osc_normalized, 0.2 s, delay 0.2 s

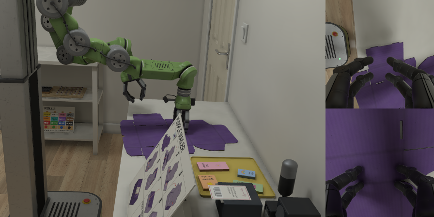R 599 -77 18, -4 0 -100, -5 100 0, 66, tips 18 -41 147, 18 41 146, -18 38 146, -18 -42 146. L 399 69 97, 29 0 -96, 96 -1 29, 25, tips 18 21 147, 18 -20 147, -18 -20 147, -18 20 147. Base. Camera 420 -1680 689, 6 94 -34, 100 -4 5

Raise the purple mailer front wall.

[-0.005, 0.140, -0.007, -0.002, 0.019, -0.038, -0.05, 0.000, 0.000, 0.000, 0.000, 0.000, 0.000, 0.000, 0.000, 0.000, 0.000, 0.000, 0.000, -0.109, -0.030, -0.079, 0.003, -0.083, -0.001, 0.59, 0.000, 0.000, 0.000, 0.000, 0.000, 0.000, 0.000, 0.000, 0.000, 0.000, 0.000, 0.000, 0.000, 0.000, 0.000]
